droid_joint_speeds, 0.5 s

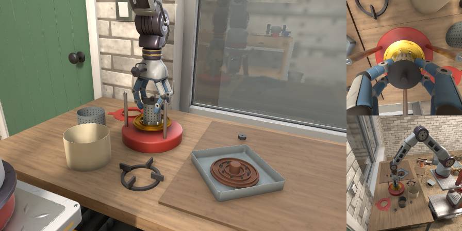R joints 0 42 102 0 36 -82, 784 2 123, 0 0 -100, 14 99 0, 42, tips 19 -29 146, 18 29 146, -18 30 146, -18 -30 146. Torso joints 522. Camera 119 -330 402, 86 33 -39, 38 -93 4

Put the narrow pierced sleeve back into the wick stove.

[0.00, 0.00, 0.00, 0.00, 0.00, 0.00, 0.51, 0.001, -0.045, 0.007, -0.002, 0.056, 0.008, -0.002, 0.056, 0.009, -0.002, -0.058, 0.010, 0.000]
